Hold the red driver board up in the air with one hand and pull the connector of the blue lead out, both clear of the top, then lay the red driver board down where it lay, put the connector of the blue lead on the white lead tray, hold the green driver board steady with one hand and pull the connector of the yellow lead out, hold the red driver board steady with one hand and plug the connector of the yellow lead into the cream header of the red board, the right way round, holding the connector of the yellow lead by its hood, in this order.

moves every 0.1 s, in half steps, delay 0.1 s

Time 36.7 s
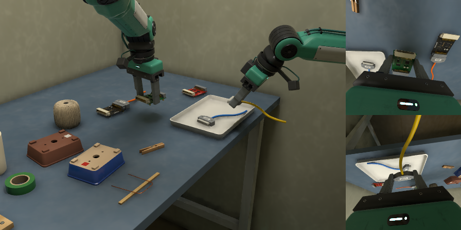C524 R548603500455585527450501413054e667561487 L482609511509599510422500562059e471511423

L452544502500458502500
L476556501500478502500
L494552499
L500540498
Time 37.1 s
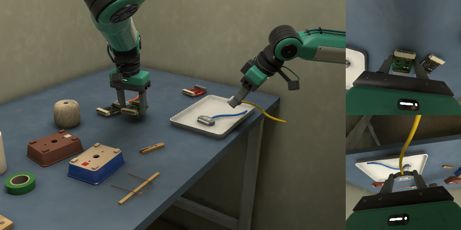C524 R548603500455585527450501413054e667561487 L473621512505599512408500538059e476521423

L504524498502500502500
L504510500
hold
hold
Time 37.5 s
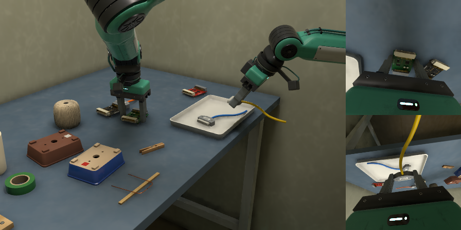C524 R548603500455585527450501413054e667561487 L473624512505599513408500538059e478524423

L502498498500500500515
hold
hold
hold
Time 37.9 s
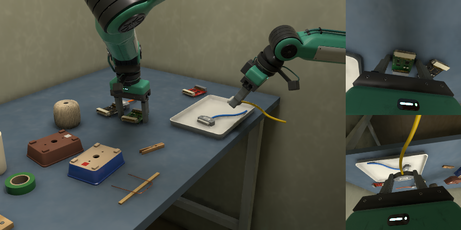C524 R548603500455585527450501413054e667561487 L473625512505599513408500538074e478524423

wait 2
L502484500500500500506
L504468500
L509448505498502500500
L518440516496504502500
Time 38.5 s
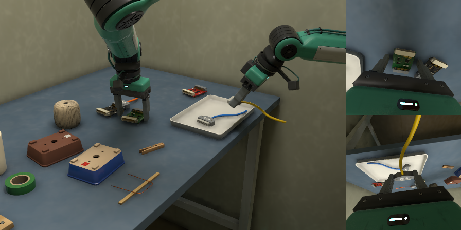C524 R548603500455585527450501413054e667561487 L473620512505599513408500538080e476520423

L535452538492506503500
L556470560490510503500
L570486580489514505500
L577494587485516508500
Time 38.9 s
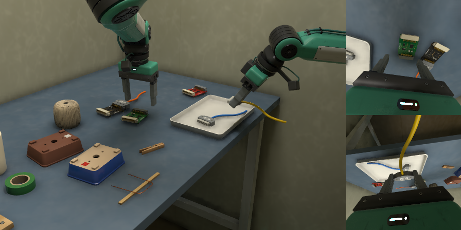C524 R548603500455585527450501413054e667561487 L480612520504600508410500543080e476522429

L579498589485516510500
L579498589487516510500
L581498589487516510500
L582496591487516510500
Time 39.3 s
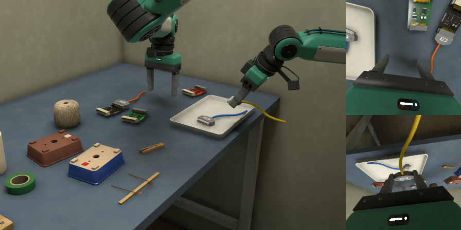C524 R548603500455585527450501413054e667561487 L499612542497600495416500555080e489537457

L580496591487516510500
L577498589489516509500
L573498584489514509500
L568496578489514511500
